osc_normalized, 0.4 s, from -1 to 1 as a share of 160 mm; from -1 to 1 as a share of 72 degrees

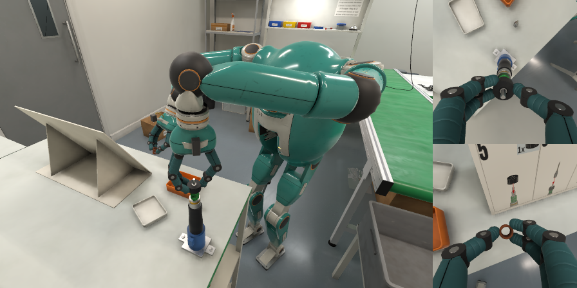R 558 -197 88, 55 5 -84, 22 -97 9, 13, tips 0 -16 146, 12 15 147, -12 14 146. L 604 195 229, 1 0 -100, -93 37 -1, 20, tips 0 19 144, 12 -17 146, -12 -20 147. Base. Camera 772 503 551, -50 -68 -53, -82 58 2

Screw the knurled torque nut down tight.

[0.000, 0.000, 0.000, 0.000, 0.000, 0.000, 1.00, 0.000, 0.000, 0.000, 0.000, 0.000, 0.000, 0.000, 0.000, 0.000, -0.003, -0.003, -0.005, -0.004, -0.001, 0.146, 0.59, 0.000, 0.090, 0.025, 0.000, -0.061, 0.013, 0.000, -0.087, 0.023, 0.000, 0.000, 0.000]
